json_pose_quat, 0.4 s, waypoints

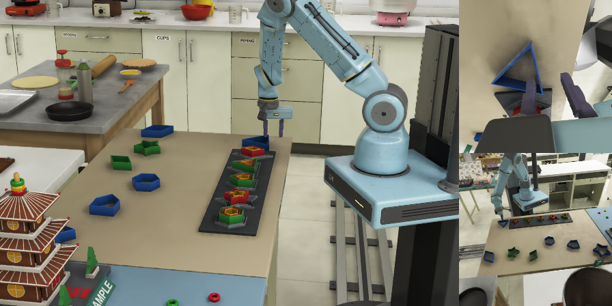R 274 -356 849, 0 0 -100, -95 30 0, 37. Base. Camera 919 1495 1527, -25 -90 -36, -96 27 0
{"arm": {"position": [0.274, -0.356, 0.849], "rotation": [0.001, -0.591, 0.806, 0.002], "gripper": 0.037}, "base": [0.000, 0.000, 0.000]}

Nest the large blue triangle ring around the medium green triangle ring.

{"arm": {"position": [0.271, -0.355, 0.834], "rotation": [0.003, -0.592, 0.806, -0.002], "gripper": 0.014}}
